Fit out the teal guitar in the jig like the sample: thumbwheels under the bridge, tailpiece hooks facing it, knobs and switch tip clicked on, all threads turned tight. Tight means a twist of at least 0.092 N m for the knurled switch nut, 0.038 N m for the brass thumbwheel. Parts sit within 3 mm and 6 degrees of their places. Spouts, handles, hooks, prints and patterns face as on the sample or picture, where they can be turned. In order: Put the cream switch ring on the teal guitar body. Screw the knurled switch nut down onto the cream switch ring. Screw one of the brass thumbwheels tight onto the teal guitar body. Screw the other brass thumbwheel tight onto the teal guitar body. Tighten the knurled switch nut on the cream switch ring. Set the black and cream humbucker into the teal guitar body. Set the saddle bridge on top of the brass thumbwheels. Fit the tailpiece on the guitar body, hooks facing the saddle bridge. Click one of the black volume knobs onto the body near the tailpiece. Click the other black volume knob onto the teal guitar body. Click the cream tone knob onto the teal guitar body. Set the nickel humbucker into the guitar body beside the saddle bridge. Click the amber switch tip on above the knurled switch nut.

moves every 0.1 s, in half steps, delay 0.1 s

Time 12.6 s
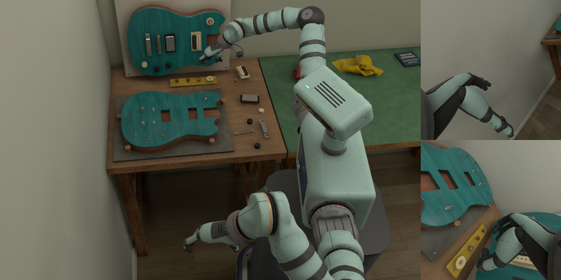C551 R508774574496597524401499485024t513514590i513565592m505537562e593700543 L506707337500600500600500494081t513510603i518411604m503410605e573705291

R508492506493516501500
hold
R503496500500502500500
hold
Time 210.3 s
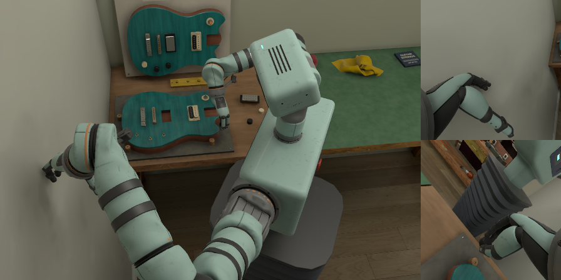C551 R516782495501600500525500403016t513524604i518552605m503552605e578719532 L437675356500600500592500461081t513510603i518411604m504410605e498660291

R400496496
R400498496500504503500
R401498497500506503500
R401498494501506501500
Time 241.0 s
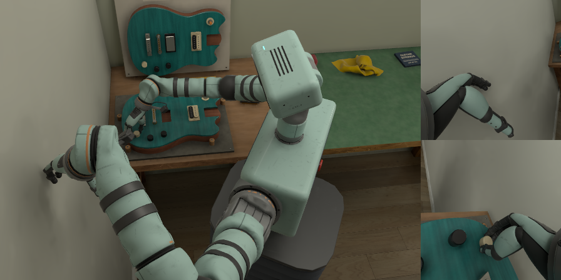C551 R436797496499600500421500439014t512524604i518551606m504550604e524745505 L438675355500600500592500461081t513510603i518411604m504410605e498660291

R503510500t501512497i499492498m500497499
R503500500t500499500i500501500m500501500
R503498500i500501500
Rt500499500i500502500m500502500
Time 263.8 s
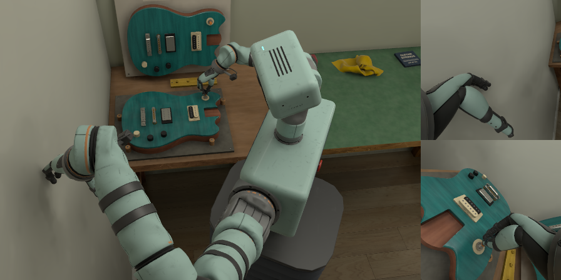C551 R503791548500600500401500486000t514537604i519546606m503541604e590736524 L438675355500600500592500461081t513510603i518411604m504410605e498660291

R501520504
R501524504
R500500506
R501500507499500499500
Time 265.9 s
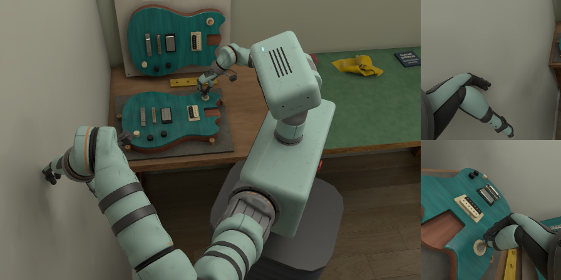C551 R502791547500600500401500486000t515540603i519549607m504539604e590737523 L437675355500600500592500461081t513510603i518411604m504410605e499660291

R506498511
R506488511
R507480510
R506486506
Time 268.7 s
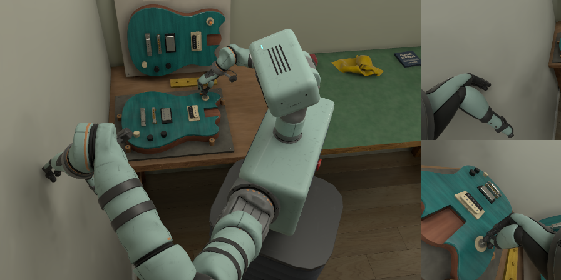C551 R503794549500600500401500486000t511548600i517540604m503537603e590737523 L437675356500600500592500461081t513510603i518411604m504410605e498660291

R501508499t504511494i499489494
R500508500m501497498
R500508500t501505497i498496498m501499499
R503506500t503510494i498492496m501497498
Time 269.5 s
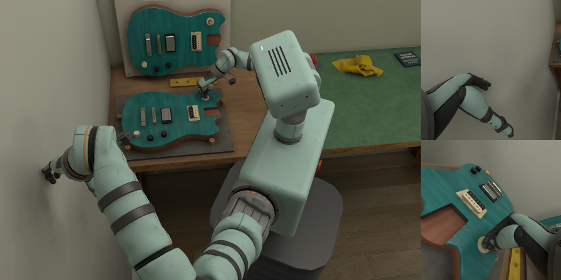C551 R502796548500600501401500486000t512549599i517537602m504533600e589739523 L437675355500600500592500461081t513510603i518411604m504410605e498660291

Rt505520486i499486492
hold
R507508501t505520486m500497499
R507512501t506520485i498485491
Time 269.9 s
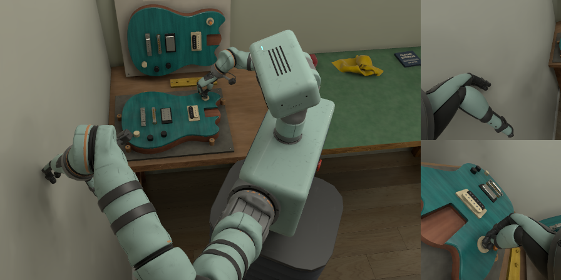C551 R502796548500600500401500486000t511551598i517536602m504534600e589739523 L437675355500600500592500461081t513510603i518411604m504410605e498660291

R506514503i498485490m500496498
R507518501t506521484i498484490
R507520501t506521483
R507522501t506520485i499487492
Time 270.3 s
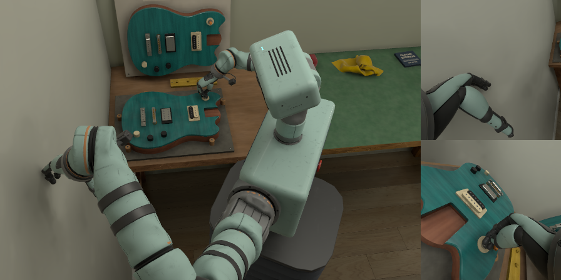C551 R502797548500600501401500486000t511551598i517534600m504533600e588739522 L437675355500600500592500461081t513510603i518411604m504410605e498660291

R507526501t504514491i500491494m500499499
Rt502508497i501496497m499502501
Rt502505499i501499499m499504502
Rt504505498i501498499m499503503
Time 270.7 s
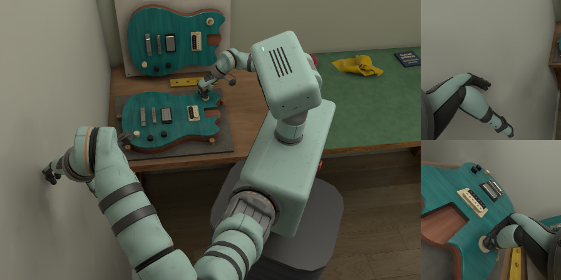C551 R502797548500600501401500486000t509552598i516534599m504532598e588740522 L438675355500600501592500461081t513510603i518411604m504410605e498660291

Rt505506496i501497499
R504520501t504506496i500499501
R507502501t502501499i500502503m499503503
R507480501t502495503i500505505m500504505
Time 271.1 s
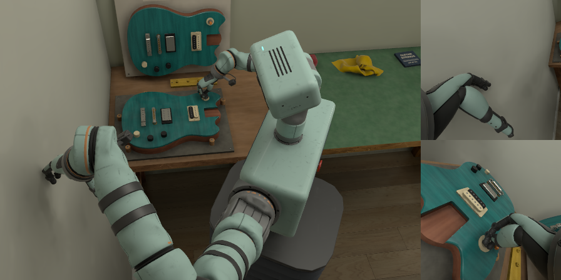C551 R502797548500600501401500486000t512554597i518533599m504534599e588740522 L437675355500600500592500461081t513510603i518411604m504410605e498660291

R501460501t502496502i499504503m500503503
R500444500i498500501
R503458497t502495502
R501482496t501496502i500498498m500503501
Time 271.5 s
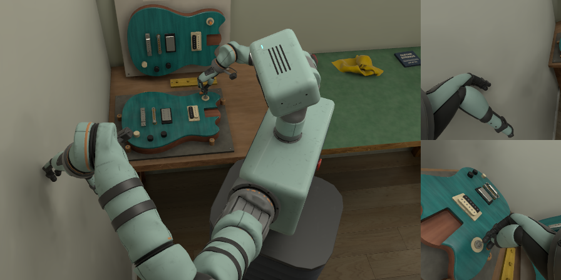C551 R503789549500600500401501486000t512552598i517539603m504535601e590735524 L437675356500600500592500461081t513510603i518411604m504410605e498660291

Rt501490506i501502499m499506503
R500496500t500488506i502504499m499507503
hold
Rt499485506i501505501m499507503
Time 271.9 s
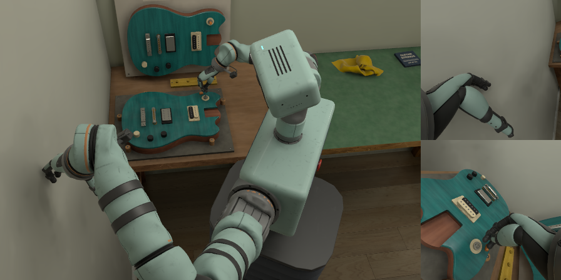C551 R503788548500600500401500486000t512552600i519539602m504536602e591734524 L437675356500600500592500461081t513510603i518411604m504410605e498660291

Rt499488505i501503500m499505502
R501488499
R501464499t498487504i501503501m499506502
R500456497t498488504i502503501m499505502
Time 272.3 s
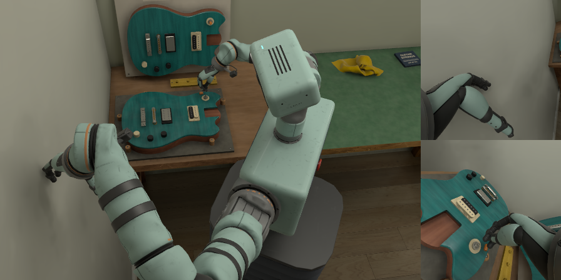C551 R503787549500600500401500486000t512551600i519540601m503537601e591734525 L437675356500600500592500461081t513510603i518411604m504410605e498660291

R501474496i502502502
R501490499t498489504
hold
Rt497491503
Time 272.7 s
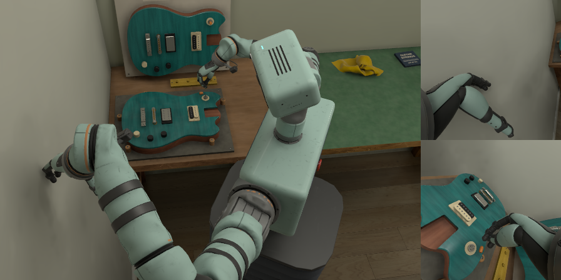C551 R503782548500600500401501486000t512549601i520540602m503538601e591731526 L437675356500600500592500461081t513510603i518411604m504410605e498660291

Rt497490503m499503502
Rt496487504i501512504m499501498
Rt495471506i500528505m501495486
Rt495453504i498542502m502496472
Rt494453501i497536498m502501466
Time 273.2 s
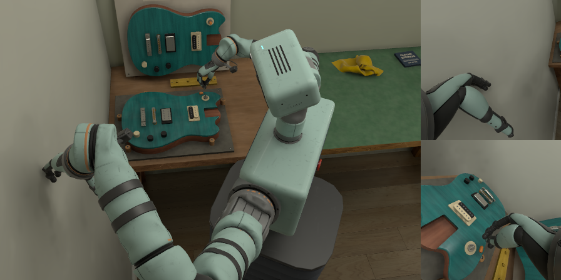C551 R503782549500600500401500486000t512543603i522551605m504536597e591731526 L437675356500600500592500461081t513510603i518411604m504410605e498660291

Rt495466498i495524496m500503475
Rt501477496
Rt503487497i496505499m499502496
Rt503492499
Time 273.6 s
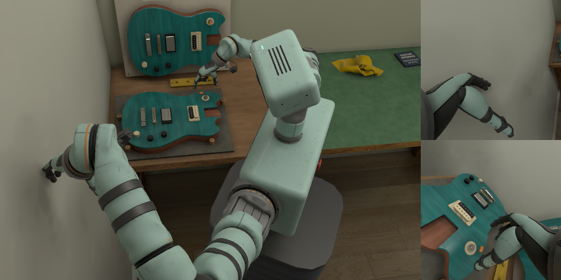C551 R503782549500600500401500486052t508497605i517587604m505536564e591731526 L437675356500600500592500461081t513510603i518411604m504410605e498660291

Rt502497499i497500500
Ri499500500
Rt502501500i499499500
Rm501499500
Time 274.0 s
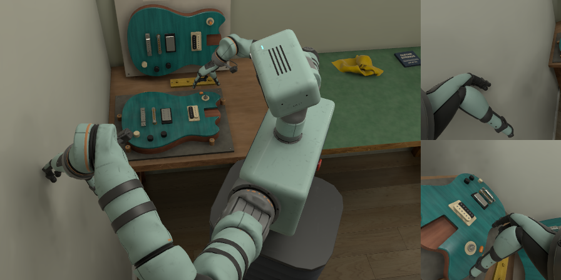C551 R503782549500600500401500486062t511489603i514589603m504537562e591731526 L437675356500600500592500461081t513510603i518411604m504410605e498660291

Ri499499501
Ri499501500
Rt501502501i499498501
R514492506500506500500t501508502i500488502
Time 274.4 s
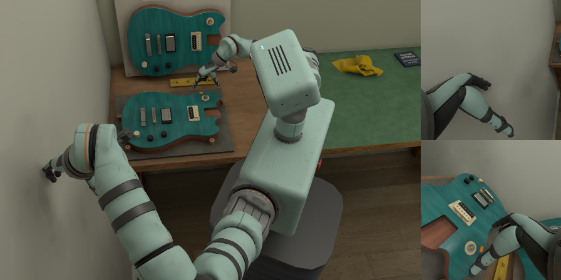C551 R503782549500600500401500486061t512490603i513589604m505537562e591731526 L437675356500600500592500461081t513510603i518411604m504410605e498660291

R531484517500514500500t501513502i500488501
R550476527499522501500t500511501i500490500
R564472535499530501500t500509500
R572470538500532500500t500505499i500494499
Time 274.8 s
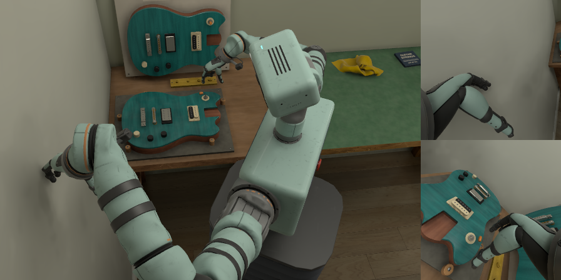C551 R511779553500600499400500499041t513502606i513574606m505537562e597728524 L437675356500600500592500461081t513510603i518411604m504410605e498660291

R574468537501532499500t500503498i500491499e555480479
R574468534501534499500t500507499i500489499e552486476
R574470534500534500500t500510500i500488500e555480473
R575470532500534500500t500511500i500489500e549482473
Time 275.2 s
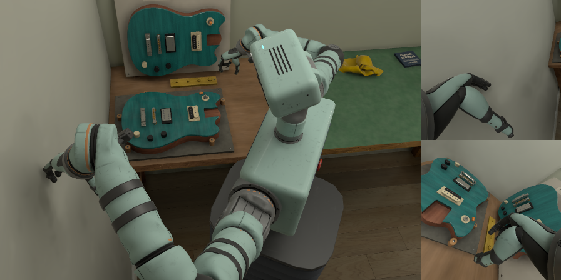C551 R527772561500600500403500524030t513508604i513564605m505537562e610723520 L437675356500600500592500461081t513510603i518411604m504410605e498660291

R575468530500534500500t500511500i500496500
R575470527501532499500t500510500i500495500
R576470525501532499500t499503499i500495499
R569472521500530500500t501515496i503481494m500500498
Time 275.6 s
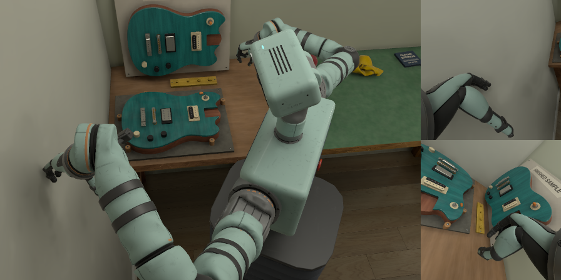C551 R544766568499600500412499548013t513520605i513556605m505536562e620720513 L437675356500600500592500461081t513510603i518411604m504410605e498660291

R557476517499526499500t500503500i500499500m499500500
R537484511500516497500t501509498i501494498m500500499e514502486
R513492504501506499500t502518493i502486494m500500498
R500498500t499499501i499502501m500500501
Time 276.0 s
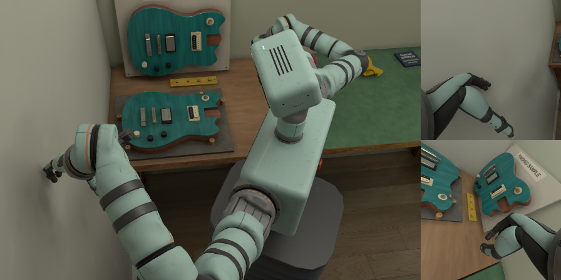C551 R555762571499600500421500561001t514528603i514548603m505537561e626719508 L438675356500600500592500461081t513510603i518411604m504410605e498660291

Rt499493502i498510503
hold
hold
hold
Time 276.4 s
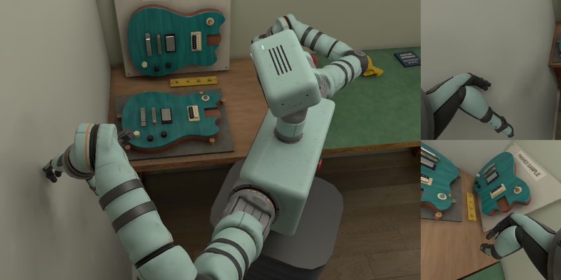C551 R555762571499600500421500561006t513526604i513552605m505537563e626720508 L437675356500600500592500461081t513510603i518411604m504410605e498660291

R494496500503498503500t500499501
R484494501507492510500
R470492504516486518500
R456486507524480527500e496542487
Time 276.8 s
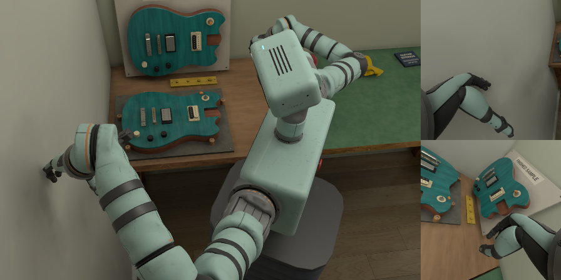C551 R552761572494600504419493558008t513524605i513554605m505537563e626721507 L438675356500600500592500461081t513510603i518411604m504410605e498660291

R443478509534476537500e491550486
R435468511544478544500e484568479
R431456513555486549500e475584475
R429442517564496555500e462592470
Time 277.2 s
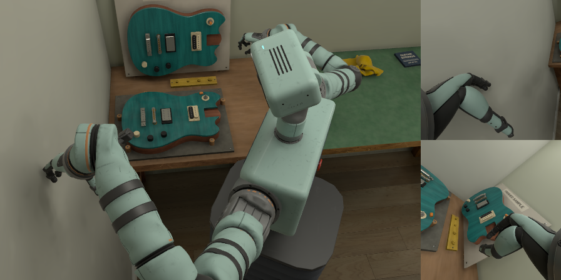C551 R538756575464589529419455537008t513524605i513554605m505537563e624733504 L438675356500600500592500461081t513510603i518411604m504410605e498660291

R436432518568510559500e445600468
R451426521568528559500e428602465
R468432524561546555500e409602461
R486446523548564548500e391598456
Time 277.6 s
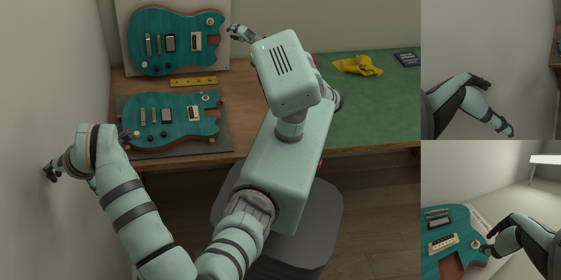C551 R526740582443542570450414510008t513524605i513554605m505537563e613753498 L438675356500600500592500461081t513510603i518411604m504410605e498660291

R499472516528580540500e377588451
R503502508506586528500
R497540500480586511500
R484572490458578494500e364532458
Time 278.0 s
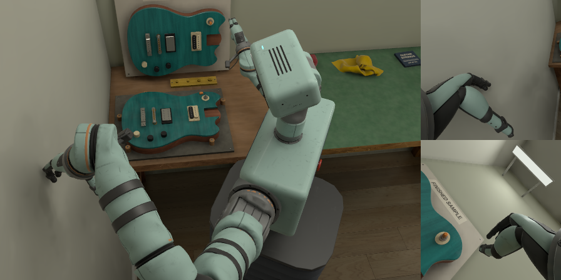C551 R527736586487520597480403517008t513524605i513554605m505537563e587772488 L437675356500600500592500461081t513510603i518411604m504410605e498660291

R465594479439562476500e376512469
R445600462428544462500e380500473
R431594442424526455500e387492475
R424574429425508453500e400484476
